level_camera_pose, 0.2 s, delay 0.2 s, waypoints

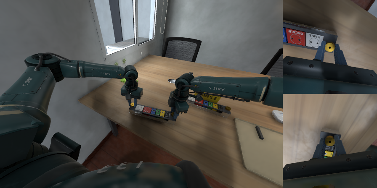R 179 420 326, 1 100 0, 10 0 -99, 26. L -53 419 402, -1 100 0, -95 -1 31, 25. Base. Head 24 40. Camera 1228, 0 64 77, 100 0 0
R545605332501600500510500401026 L487605350499600500405499531025 B500500500 E500500

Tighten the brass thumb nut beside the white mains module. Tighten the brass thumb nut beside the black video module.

R545605332500600500425500434019 L487605350499600500470500595020 E499500
